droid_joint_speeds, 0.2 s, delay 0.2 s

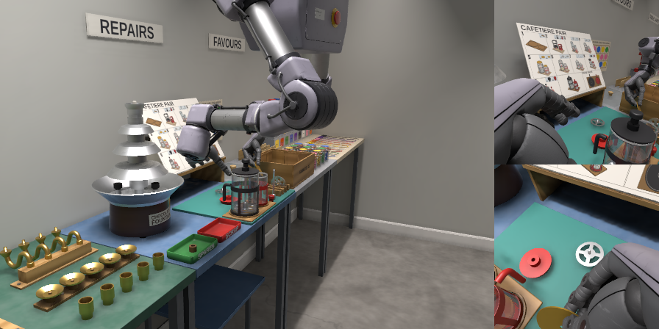R joints 8 27 74 58 -89 -20, 367 -361 138, -60 32 -73, 78 45 -44, 0, tips 15 40 124, 21 52 125, 5 52 125, -12 42 56, -28 40 51. L joints -45 6 131 68 -55 -30, 200 82 241, -6 -73 -68, -92 31 -25, 96, tips 15 10 124, 26 -103 125, 5 -104 125, -16 -104 121, -39 -101 104. Torso joints 648. Base. Camera -552 973 513, 57 -79 -23, -81 -59 1

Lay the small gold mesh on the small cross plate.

[0.06, -0.04, -0.24, -0.04, 0.19, 1.09, 1.00, 0.000, 0.000, 0.000, 0.000, 0.000, 0.000, 0.000, 0.000, 0.000, 0.000, 0.000, 0.000, 0.000, 0.000, 0.000, 0.00, 0.00, 0.00, 0.00, 0.00, 0.00, 0.00, 0.000, 0.000, 0.000, 0.000, 0.000, 0.000, 0.000, 0.000, 0.000, 0.000, 0.000, 0.000, 0.000, 0.000, 0.000, 0.000, 0.000, 0.000, 0.00]
